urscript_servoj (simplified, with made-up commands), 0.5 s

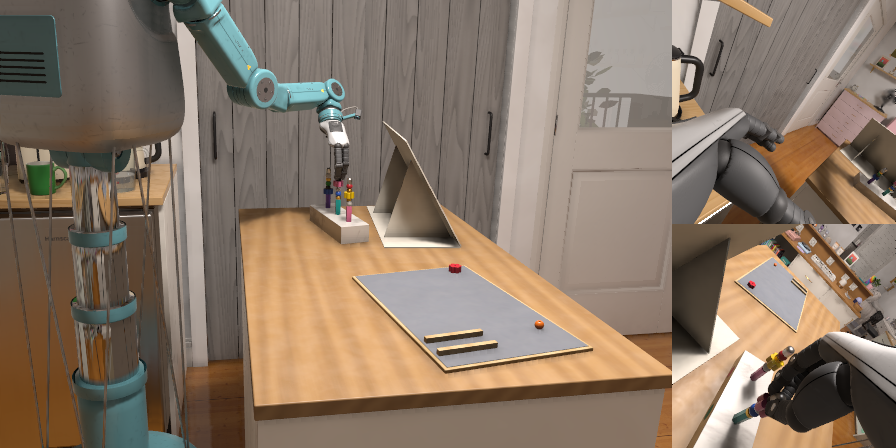R joints 35 9 19 55 -34 -113 124, 391 -454 156, 0 1 -100, -88 -48 0, 5, tips 16 38 124, 23 57 125, 6 59 125. L joints -19 29 20 111 96 -67 12, 326 252 299, -8 -92 -37, -99 4 12, 96, tips 15 12 123, 21 -106 124, 4 -106 125. Torso joints 586. Base. Camera -1132 -957 463, 91 31 -27, 32 -95 2
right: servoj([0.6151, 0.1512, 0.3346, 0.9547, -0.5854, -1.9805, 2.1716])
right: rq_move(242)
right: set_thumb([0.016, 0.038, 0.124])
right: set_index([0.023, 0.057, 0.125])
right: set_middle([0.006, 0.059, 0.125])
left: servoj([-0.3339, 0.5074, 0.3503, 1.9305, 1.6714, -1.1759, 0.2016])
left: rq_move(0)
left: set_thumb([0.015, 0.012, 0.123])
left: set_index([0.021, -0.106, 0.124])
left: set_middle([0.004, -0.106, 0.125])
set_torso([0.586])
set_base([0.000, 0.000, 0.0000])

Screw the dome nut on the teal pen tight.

right: servoj([0.5899, 0.1486, 0.3162, 0.9979, -0.5853, -1.9800, 2.1268])
right: rq_move(233)
right: set_thumb([0.015, 0.036, 0.124])
right: set_index([0.024, 0.059, 0.125])
right: set_middle([0.007, 0.061, 0.125])
